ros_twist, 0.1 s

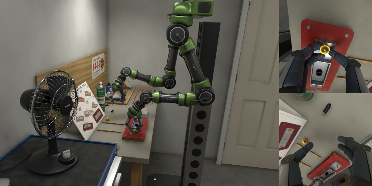R 481 -90 121, 0 0 -100, -71 -71 0, 64, tips 0 -41 145, 12 40 147, -12 40 147. L 303 214 49, -1 0 -100, 99 11 -1, 11, tips 0 15 143, 12 -18 147, -12 -7 144. Base. Camera 139 1495 700, 10 -95 -30, -99 -12 4

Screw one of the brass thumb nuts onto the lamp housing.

right_twist: {linear: {x: 0.000, y: 0.000, z: 0.000}, angular: {x: 0.00, y: 0.00, z: 0.00}}
right_gripper: {position: 0.065}
right_thumb: {thumb_x: 0.000, thumb_y: 0.000, thumb_z: 0.000}
right_index: {index_x: 0.000, index_y: 0.000, index_z: 0.000}
right_middle: {middle_x: 0.000, middle_y: 0.000, middle_z: 0.000}
left_twist: {linear: {x: 0.000, y: 0.000, z: 0.000}, angular: {x: 0.00, y: 0.00, z: 0.00}}
left_gripper: {position: 0.000}
left_thumb: {thumb_x: 0.000, thumb_y: 0.000, thumb_z: 0.000}
left_index: {index_x: 0.000, index_y: 0.000, index_z: 0.000}
left_middle: {middle_x: 0.000, middle_y: 0.000, middle_z: 0.000}
cmd_vel: {linear: {x: 0.000, y: 0.000}, angular: {z: 0.00}}
